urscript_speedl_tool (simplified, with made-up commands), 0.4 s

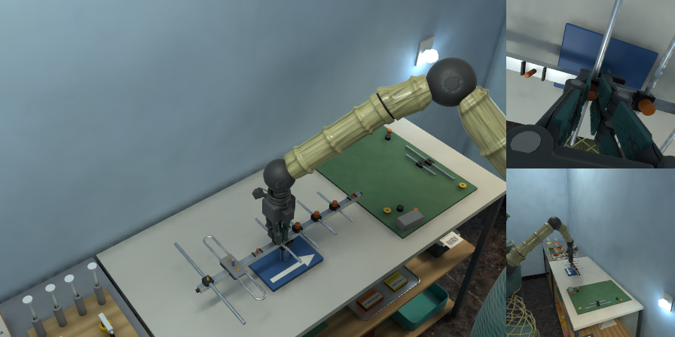R 66 1281 1149, 0 100 0, 80 0 61, 12. Base. Camera 2231, 0 67 75, 100 0 0

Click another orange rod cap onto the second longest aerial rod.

speedl(in_tool([0.000, 0.000, -0.005, 0.00, -0.01, 0.00]), a=5)
rq_move(187)
set_base([0.000, 0.000, 0.000])
